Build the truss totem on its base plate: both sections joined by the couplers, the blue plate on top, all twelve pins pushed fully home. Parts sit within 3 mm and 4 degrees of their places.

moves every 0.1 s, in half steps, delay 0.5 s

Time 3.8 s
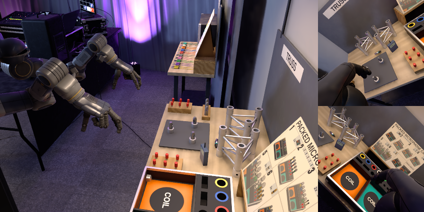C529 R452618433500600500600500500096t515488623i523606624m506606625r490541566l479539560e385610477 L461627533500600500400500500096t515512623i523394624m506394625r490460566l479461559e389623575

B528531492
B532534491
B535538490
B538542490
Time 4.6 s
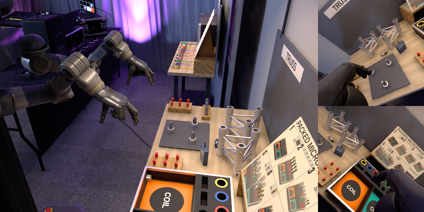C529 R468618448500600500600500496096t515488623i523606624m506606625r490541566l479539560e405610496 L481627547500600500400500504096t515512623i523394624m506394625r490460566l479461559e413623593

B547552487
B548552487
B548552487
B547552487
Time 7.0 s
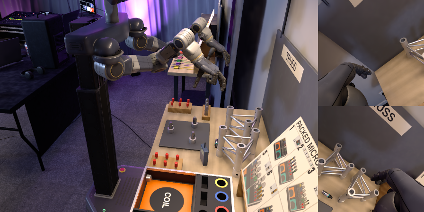C529 R554618511500600500598500480096t515488623i523606624m506606625r490541566l479539560e497610568 L582627607500600500402500520096t515512623i523394624m506394625r490460566l479461559e520623662

R502484485498508494500e509510489
R506476479495510491500e515516481
R511470474494514489500e517520476
R512462471493518485500e520520471
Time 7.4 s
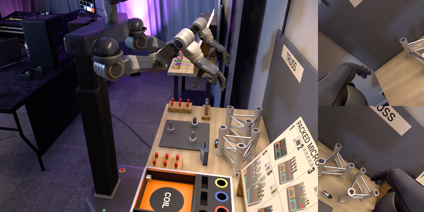C529 R554618512500600500598500480096t515488623i523606624m506606625r490541566l479539560e497610567 L583627607500600500402500520096t515512623i523394624m506394625r490460566l479461559e520623662

R513456467493520483500e523524466
R515452466491520480500e524532457
R515448466489522478500e524534450
R514446471488522476500e523534447
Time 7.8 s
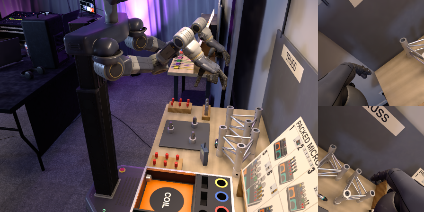C529 R556614508505600497597495474096t515488623i523606624m506606625r490541566l479539560e500613564 L582627607500600500402500520096t515512623i523394624m506394625r490460566l479461559e520623662

R516448476488520476500e522536443
R517452480486520477500e519538435
R517460486486518477500e516542430
R517468495488516476500e510542426
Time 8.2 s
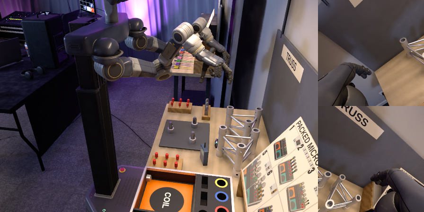C529 R560604501517598489590480461096t515488623i523606624m506606625r490541566l479539560e505619555 L583627607500600500402500520096t515512623i523394624m506394625r490460566l479461559e520623662

R520480502489514478500e505542423
R521494508488510481500e499540423
R523510512489508485500e493540425
R524524516491506486500e489538424
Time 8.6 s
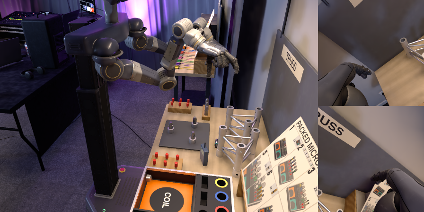C529 R565593496531592475577461450096t515488623i523606624m506606625r490541566l479539560e509627541 L583627607500600500402500520096t515512623i523394624m506394625r490460566l479461559e520623662

R524540517493502490500e483536426
R522556518496500493500e478534429
R520568517497500497500e473532433
R515580514e470528438
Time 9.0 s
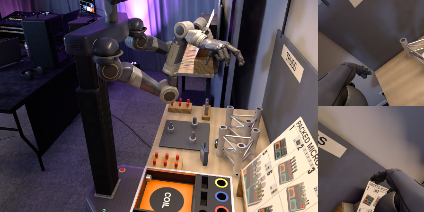C529 R570590497541583463565445448096t515488623i523606624m506606625r490541566l479539560e509636525 L583627607500600500402500520096t515512623i523394624m506394625r490460566l479461559e520623662

R511588513503500501500e468526445
R504592513505500503500e466524452
R499592511506500505500e468522458
R494592508506500506500e467518462
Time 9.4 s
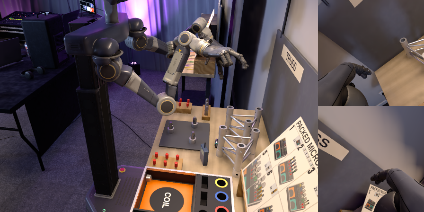C529 R576600501546579458560438450096t515488623i523606624m506606625r490541566l479539560e504644509 L583627607500600500402500520096t515512623i523394624m506394625r490460566l479461559e520623662

R490588507508500506500e469516468
R487580506508500506500e473514473
R485572505508502506500e476512478
R484562503506502506500e480508483
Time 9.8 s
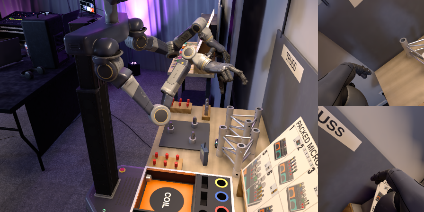C529 R579620504545580459561440449096t515488623i523606624m506606625r490541566l479539560e496649498 L583627607500600500402500520096t515512623i523394624m506394625r490460566l479461559e520623662

R486550502506500505500e484506488
R488538502506500505500e487506492
R490524501e492502496
R494512500e497500497
